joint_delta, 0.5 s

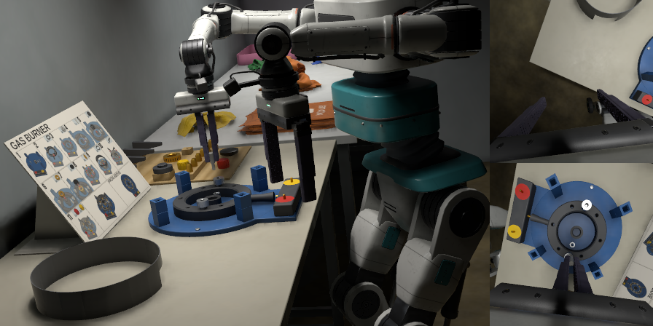R joints 101 28 -103 96 -81 82 -4, 465 -105 119, -1 0 -100, 94 -34 0, 10. L joints 113 69 -107 96 -81 94 -151, 449 410 177, 0 0 -100, 5 -100 0, 128. Torso joints 345. Base. Camera 867 1586 587, -26 -92 -28, -94 31 -14

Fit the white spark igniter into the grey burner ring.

R457454486462467463512490 L500500500499501500499500 B500500500
